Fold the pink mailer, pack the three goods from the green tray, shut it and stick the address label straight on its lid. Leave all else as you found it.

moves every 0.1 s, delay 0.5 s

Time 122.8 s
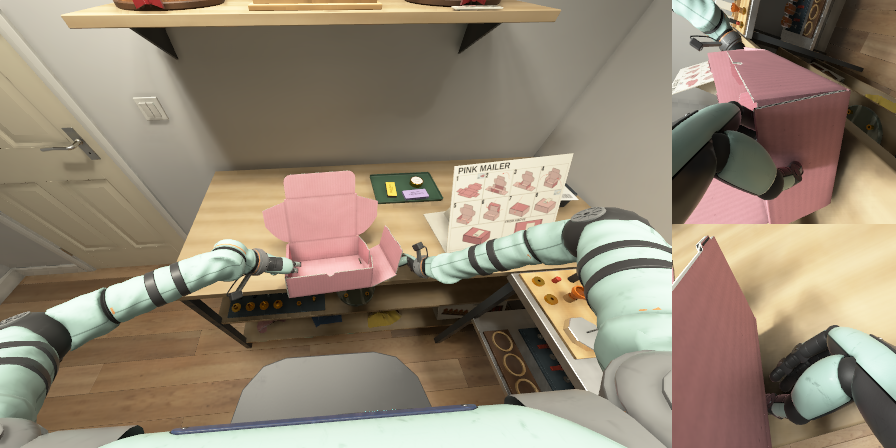C550 R539663341412547499530558576014t513526604i518552605m503552605e602568301 L464646327495590542400499492006t514466601i517448603m504448603e387591265 E496549

L523497513496498500500t500507500i500494500m500494500
L514497508497499500500t500505500
Rm499511502 L505498502t500501500
hold
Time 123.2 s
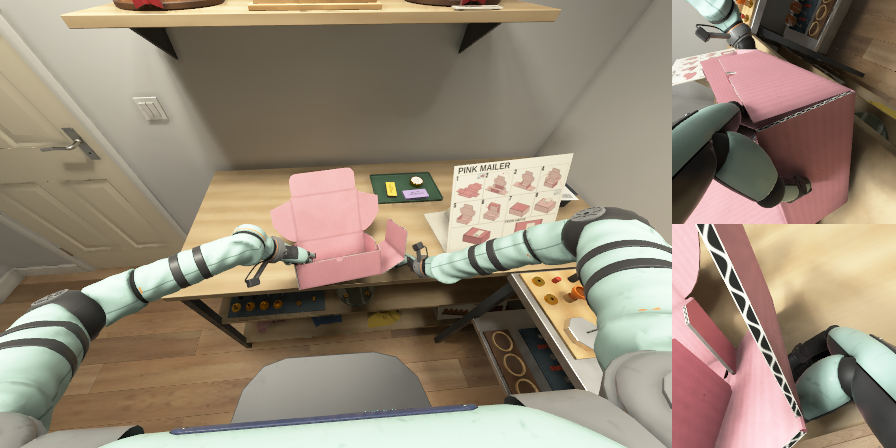C550 R539663341412547499530558576014t513526604i518552605m503552605e602568301 L473644332494594534401497489031t512482604i517439605m504439605e395592274 E496549

hold
Rm499512503
L500499500
R505501499 L499499500500499500500t500497500i500501500m500501500
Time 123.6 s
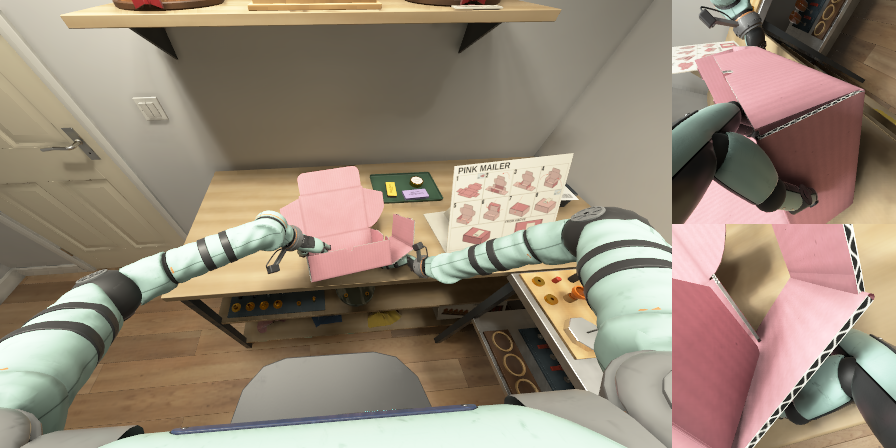C550 R539663341412547499530558576014t513526604i518552605m503552605e602568300 L482643338492596528401495486046t512491605i518432605m503432605e404592282 E496549

R514500499500499500500e512504489 L496500498500496499500t501490499i500506500m500503500
R522500499500498500500m499511502e519508481 L494501497501495498500t500495500i500505500m500505500
R525500498e520509478 L494500497501495498500t500497500i500502500m500502500
R526500498500499500500m499509502 L494500496500495498500t500492499i500506499m500504499
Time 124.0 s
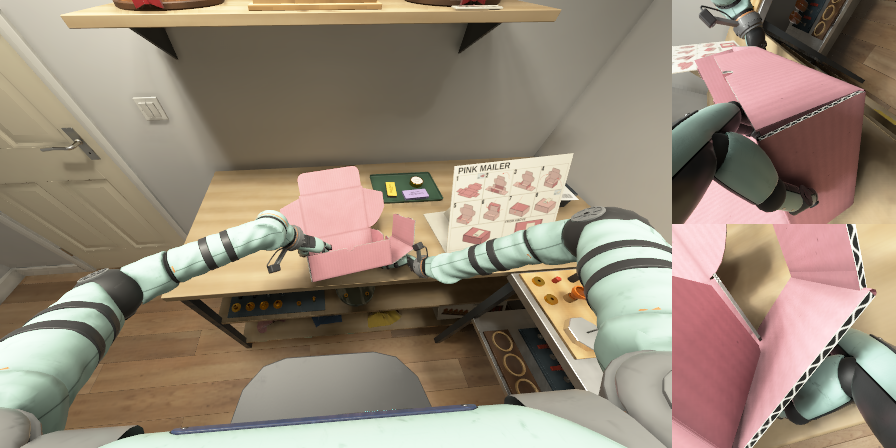C550 R539663341412547499530558576014t513526604i518552605m503552605e602568301 L482643338492596528401496486047t513491605i518431605m503431605e404592282 E496549

R525500498500498500500m499507501 L494500496500495498500t500497500i500504500m500504500
R518501498m498506501 L495500498500496498500t500494499i500505500m500503500
R508501499m498505501 L497500499t500502500i500500501
R502500498499500500500m498504501 Lm500501500
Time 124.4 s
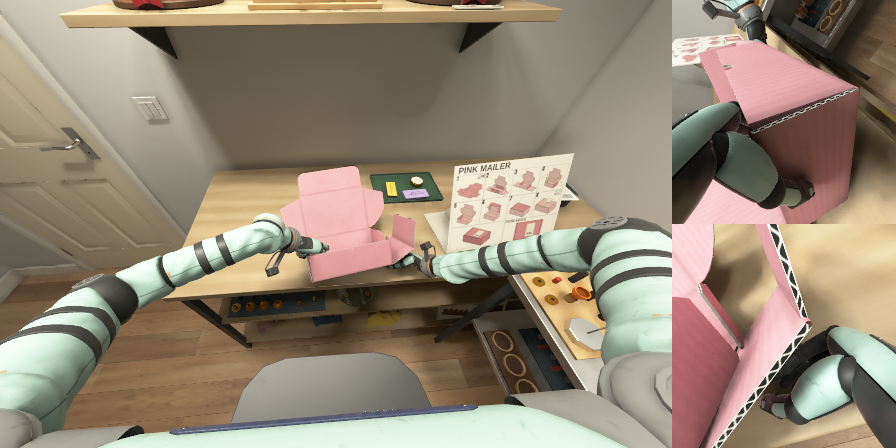C550 R545663341412547498528557577015t513526604i518552605m504555606e607570296 L480644337492596528402498481037t513484604i518436605m503435605e403593280 E496549

Rm498504501 Li500499500
Lt500497500i500506499m500505500
Rm498503501
Rm499502500 Li500505500m500505500
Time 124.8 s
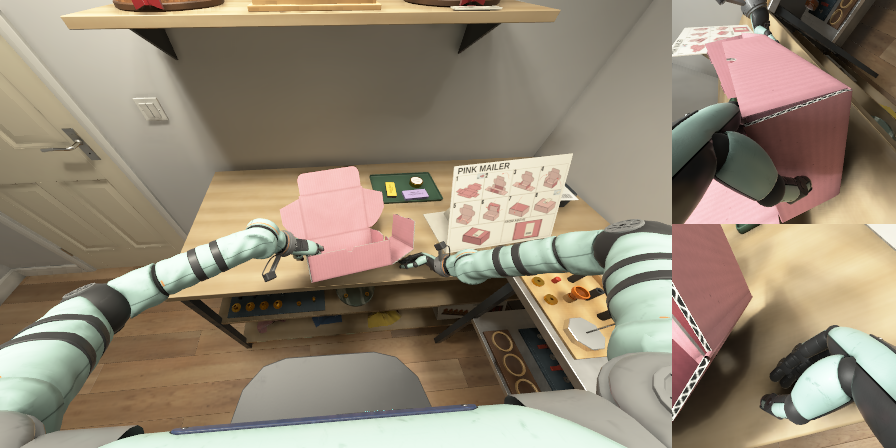C550 R554663341412547496527557578016t513526604i518552605m504556606e610568294 L478645336493596527403500474028t513480604i517440605m504438605e400594277 E496549

Lt500497500i500504500m500505500
Rm499501500 Lt500497500i500504500m500505500
Li500504500m500505500
Lt500497500i500504500m500505500
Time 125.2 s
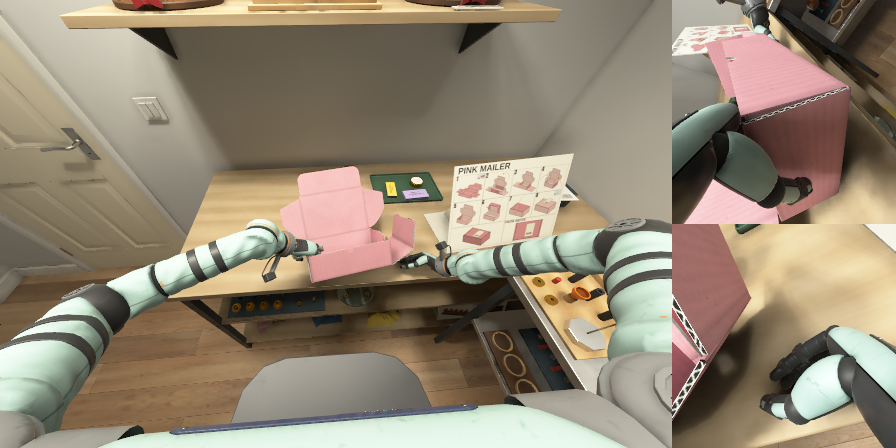C550 R554663341412547496527557578016t513526604i518552605m503556606e610568294 L478645335493596527403500474026t513480604i517442605m504441605e400594276 E496549

R499500498m499501501 Lt499497500i500504500m500505500
Lt499496500i500504500m500505500
Lt500496500i500505500m500505500
Rm499501500 Lt500496500i500505500
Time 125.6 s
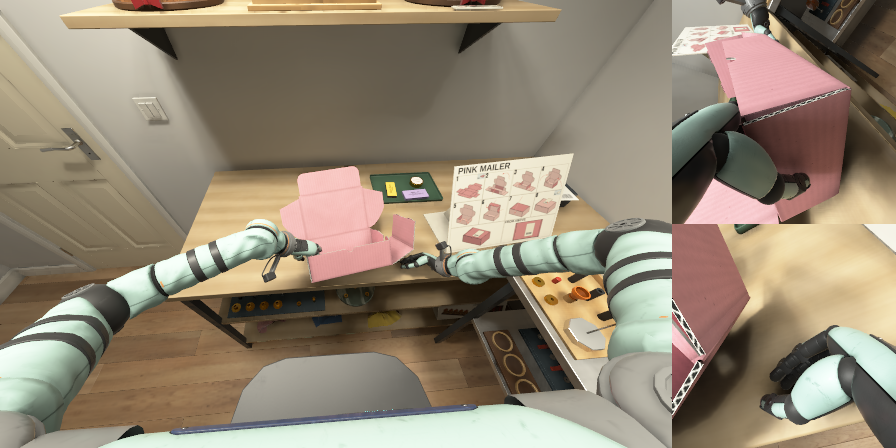C550 R554663341412547496527557577015t513526604i518552605m503554606e610568294 L478645335493596527403500474017t513477604i517448605m504447605e400594276 E496549

Lt500499500i500501500m500501499
Lt501491498i500505498m500503498
Lt502483494i499510495m500506497
Lt502479491i499513494m500508496
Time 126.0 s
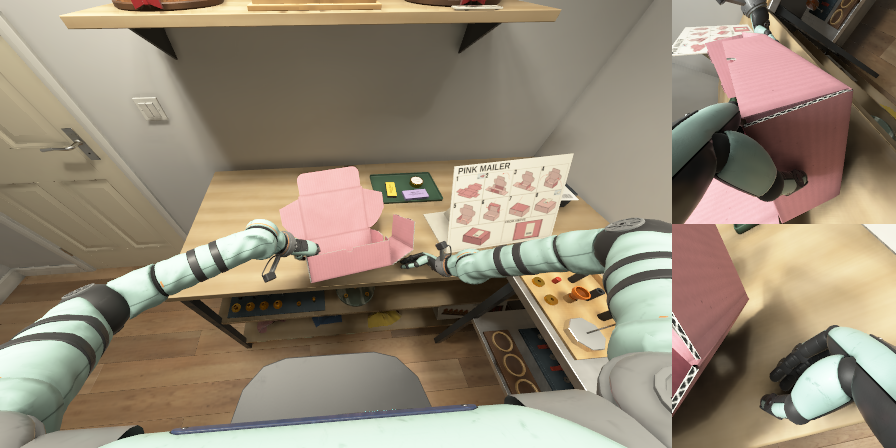C550 R554663341412547496527557577015t513526604i518552605m503553606e610568294 L478645335493596527403500474009t513474604i517452605m504453606e400594276 E496549

hold
Lt502479492i499513494m501509496
Rm500502501
hold
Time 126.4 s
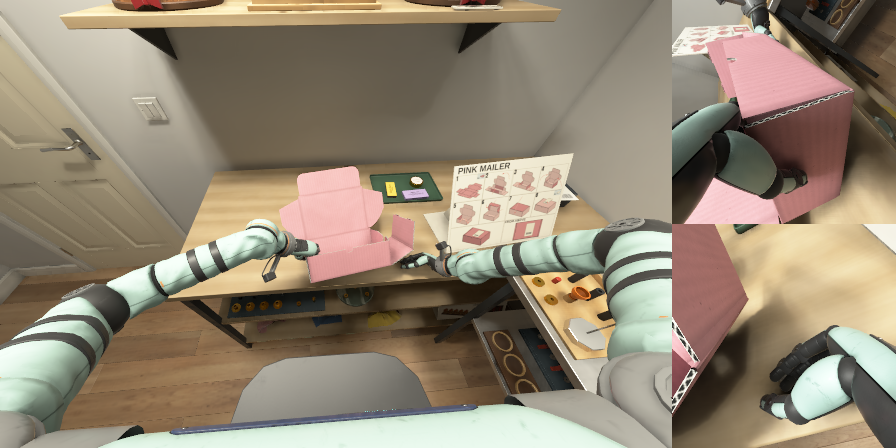C550 R554663341412547496527557577014t513526604i518552605m503553605e610568294 L478645335493596527403500474006t513473605i518454605m503454605e400594276 E496549

hold
hold
Rm500501500
L499498498
hold
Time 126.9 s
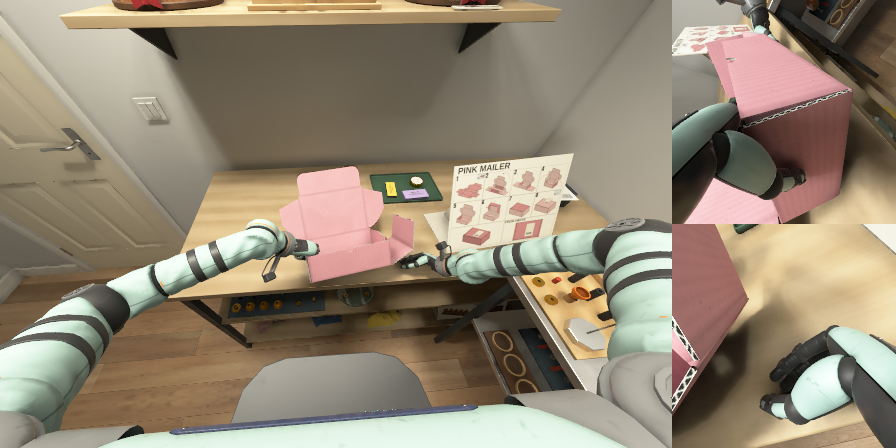C550 R554663341412547496527557577014t513526604i518552605m503553605e610568294 L478645335493596527403500474004t512471604i515455605m503454605e400594276 E496549

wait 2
R498499498 L491503497502502501500e495503494
L482507496504504501500
L479509495505505501500
Rm499502501 L478511495505505501500
L479512495504505501500
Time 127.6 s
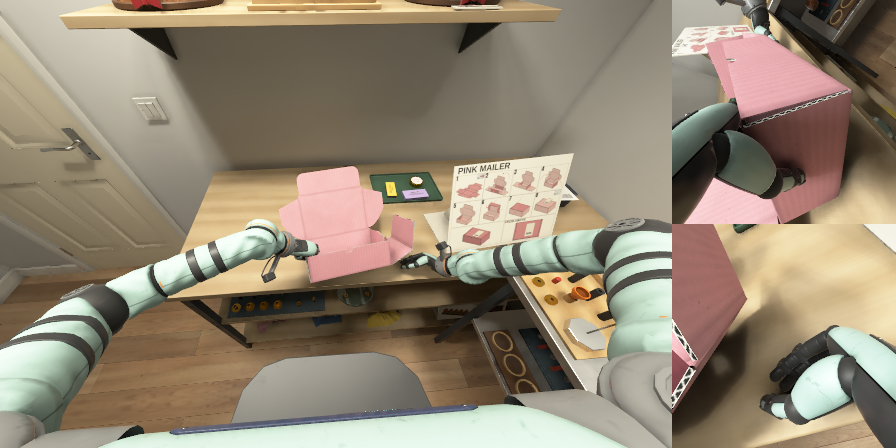C550 R554663341412547496527557577014t513526605i518552605m504552605e610568294 L477644335493596527403500474004t512471604i515455605m503455605e399594276 E496549

L481513496504505500500
L484515495504505500500
L488516494504505501500
L493510496
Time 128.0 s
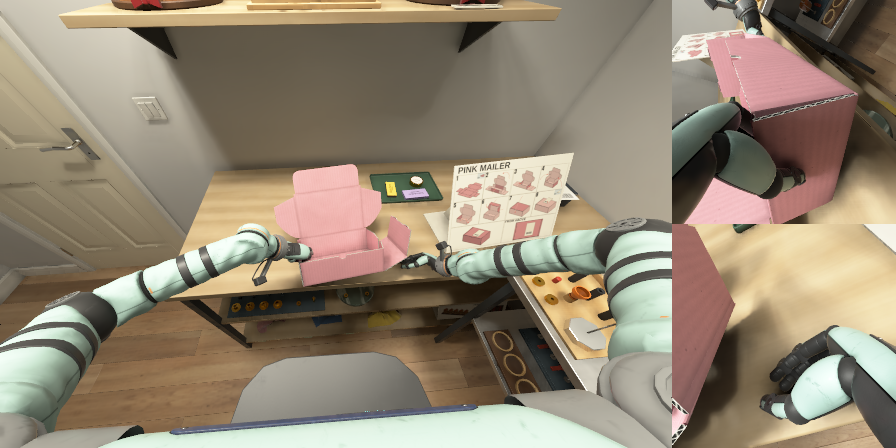C550 R554663341412547496527557577014t513526605i518552605m504552605e610567294 L472647334493595532402500479004t512471604i515455605m503455605e395594272 E496549

hold
L500500499500500500500
L500500499
Lt502479491i502513494m500507497
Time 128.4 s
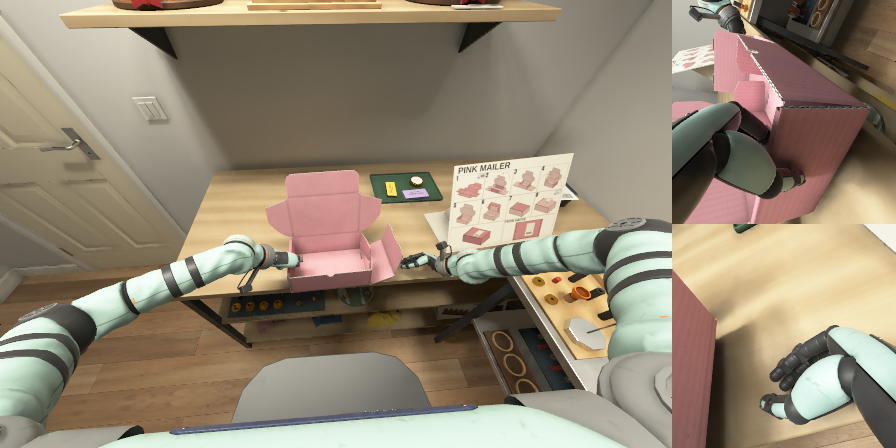C550 R555663341412547496527557577014t513526605i518552605m503552605e610567294 L464653332496592539401501487004t511472604i514455605m504455605e391594267 E496549

hold
Lt502485495i502511496m500505498
Lt501495499i501503499m501502499
Lt500501500i500499500m501500500
Rm500502500 Lt500501500i499499500m500499500
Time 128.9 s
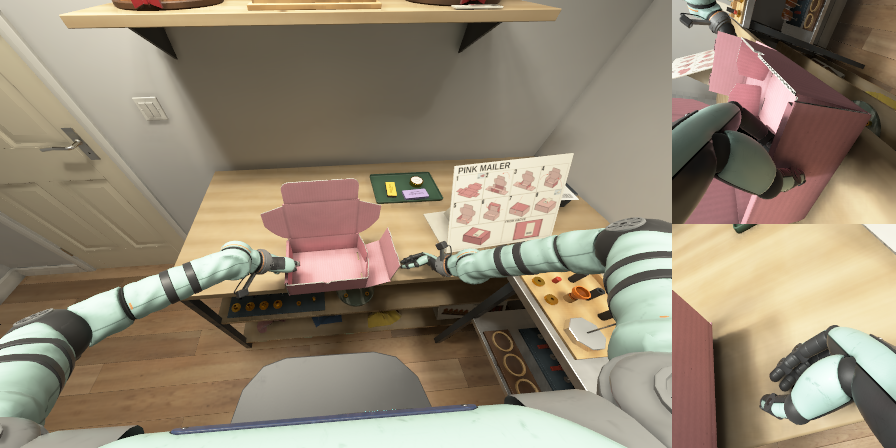C550 R555663341412547496527557577014t513526605i518552605m503552605e610567294 L462655332496591541400500490004t511472604i514455605m503455605e390594265 E496549

Lt500502500i499498500m500498500
Lt500502500i499498500m500497500
Lt501506500i499493500m500491500
Lt501507500i500489500m500490500
Rm499503501 Lt501504500i502491500m500491500
hold
Lt501500500i503498500
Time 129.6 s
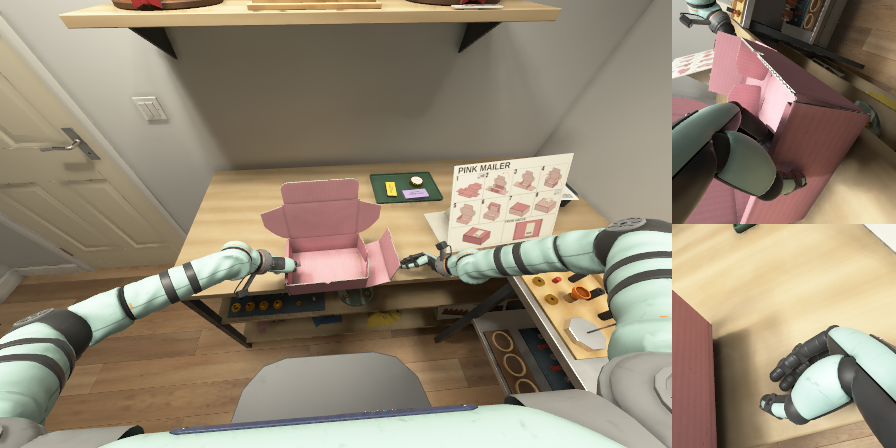C550 R554663341412547496527557577014t513526605i518552605m504552605e610568294 L462656331496591541401500490008t511474604i514453605m503453605e390594265 E496549

hold
R498500498500499501500 L500494497i502499500
R497500498504497501500 L501478490
R496500498507495502500 L503466485t500502500i500497500m500498500
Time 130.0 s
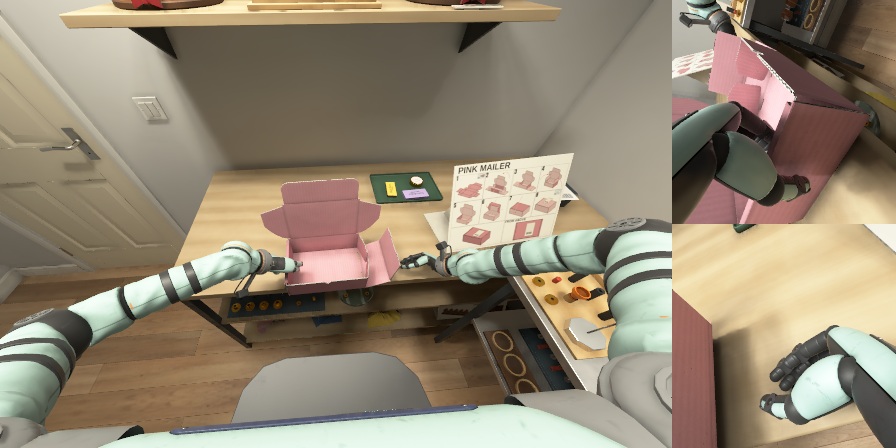C550 R555663341412547496527557577014t513526605i518552605m504552605e610567294 L462656331496591541401500490024t512480604i514444605m503443605e390594265 E496549

R496500498508494503500 L509472492498500500500
R496500499509494502500 L515483502496499500500t500503500i500497500m500497500
R496500500509494502500m500503501 L520491509495499501500t500504500i500497500m500496500
R497500500509494503500 L522496512495499501500m500497500
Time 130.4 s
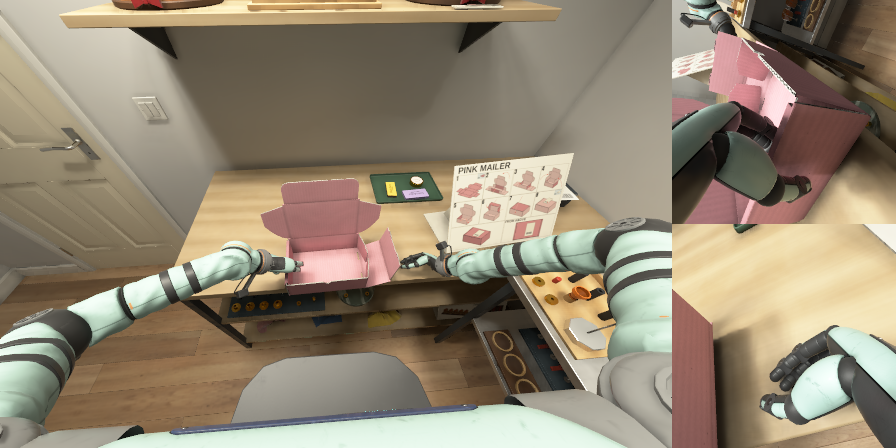C550 R555663341412547496527557578014t513526605i518552605m503552605e610567294 L462655331496591541401500490026t513480604i517442605m503441605e390594265 E496549

R496499500509494503500 L522497513495499501500t500505500i500496500m500496500
R496499500509494502500 L522497512495499500500t500503500i500498500
R496499499509494502500m500501501 L520501510496499500500t500505500i500495500m500495500
R496499499509495502500m500500501 L516508509497499501500
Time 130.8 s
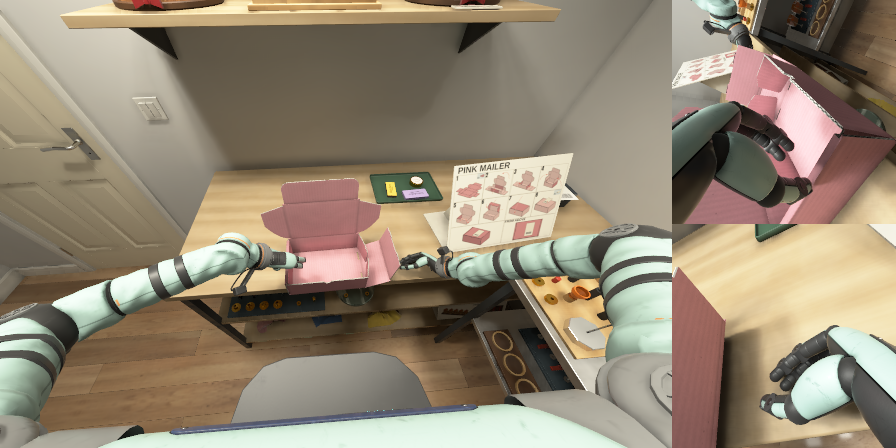C550 R553663341411545494518548586015t513526605i518552605m503553605e610571293 L466644329496592538401500489030t513482604i517439605m503439605e388591268 E496549

R496499499509495502500m500498500 L509521505
R495499500510494503500m500497499 L503533501
R493500499510495503500 L500538499500500499500
R491500499509496502500 L499537499
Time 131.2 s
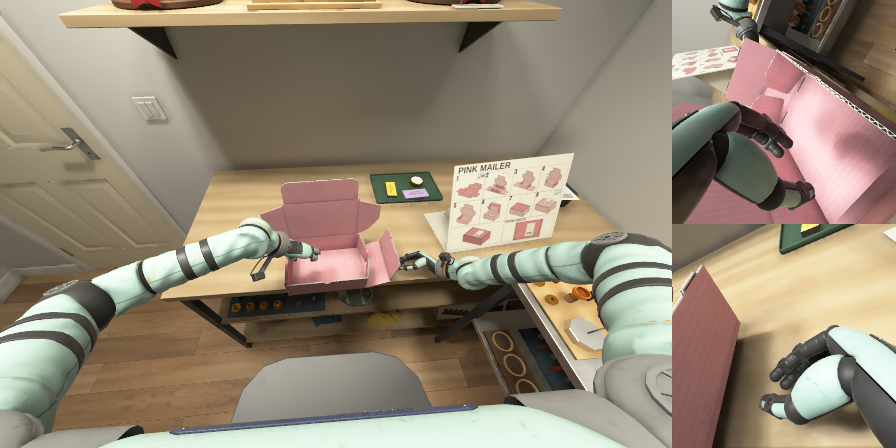C550 R552663341410543492509536593015t513526605i518552605m503555606e609574292 L476643334494595530401498488039t512486604i518435605m503435605e397591277 E496549

R490500499509496502500 L499526499
R489501499510496502500 L499515498
R488501499510496503500 L499511499
R487500499509496503500 L499511499
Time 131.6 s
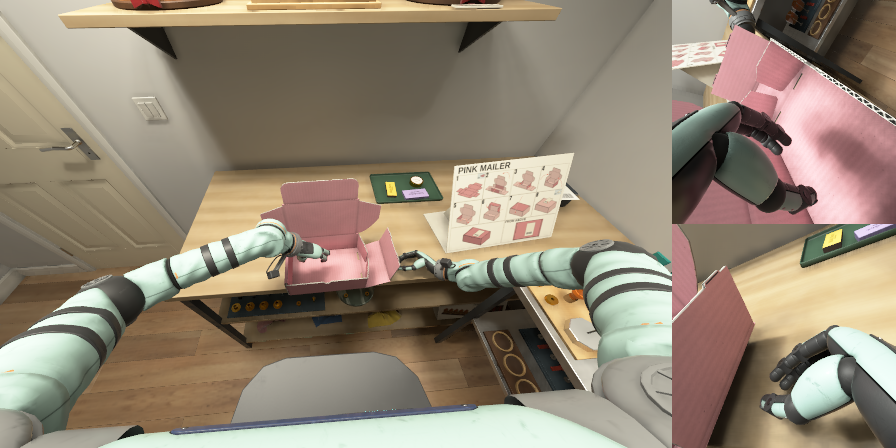C550 R550664341409541489499523597015t513526604i518552605m503554606e607579291 L481653337493596527401496487046t512490604i518431605m503431605e404595279 E496549

R486500499505498501500
R485500500
R484499500 L497510500i502497502
R485498500 Li502496502
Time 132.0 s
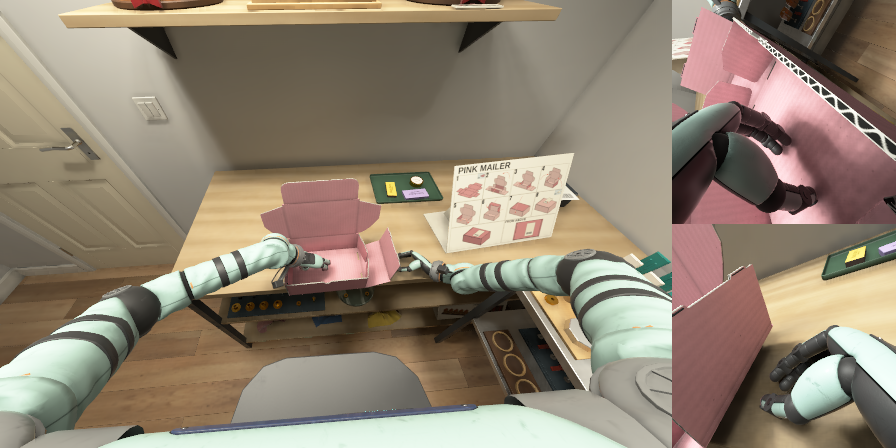C550 R546664341409539489492509599014t513526604i518552605m503553606e604584290 L481665337494596527401497487046t512490604i517432605m503431605e409600278 E496549

R487495500
R490492500 Li503495502
R495494500 Li503494502
hold
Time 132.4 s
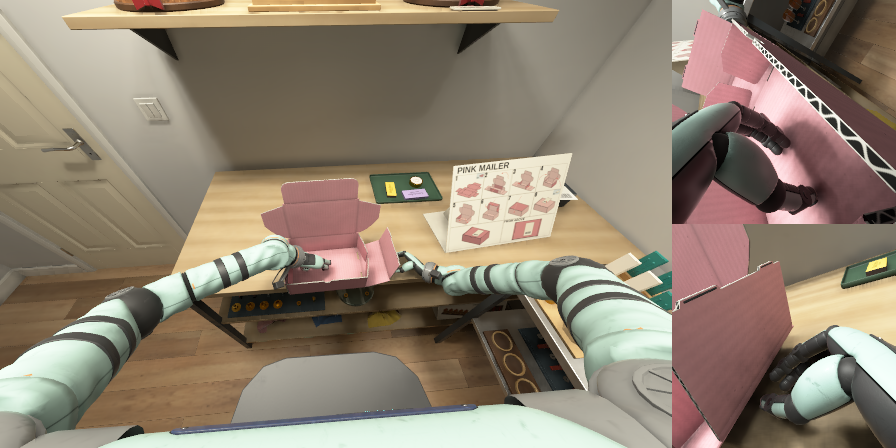C550 R540665342408537489488500599014t513526604i518552605m503553606e601589291 L481666338496596528401499487045t512490604i516434604m503431605e409600279 E496549

Li504493502
hold
R498498501 Li505492501
R497495501502499498500i501501500
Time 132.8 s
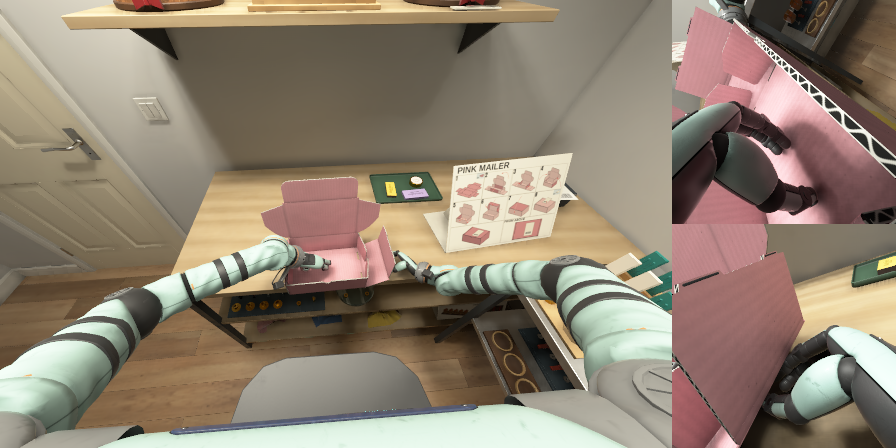C550 R535663341408538489489500599014t513526604i517552605m503553606e601588291 L481665338497596528401500487045t512490604i516434605m503431605e409601278 E496549

R496491502504498496500 Li505491500
R493488502505497494500 L498511500i505491500
R491487501506496492500 Li505491500
R489487500508496491500 Li505491500
